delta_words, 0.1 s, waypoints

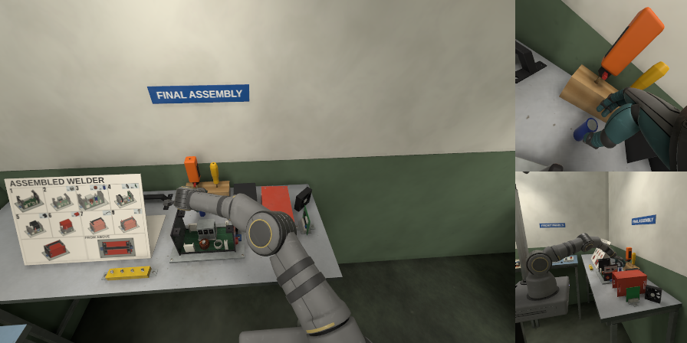R -231 646 572, -11 99 12, 16 -10 98, 42, tips 13 12 105, 18 67 105, 3 66 105. Base. Camera 713, 0 64 77, 100 0 0

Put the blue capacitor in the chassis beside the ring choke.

R left 1 down 22 away 1 cw 1 open 1t500500500i500500500m500499500 B500500500
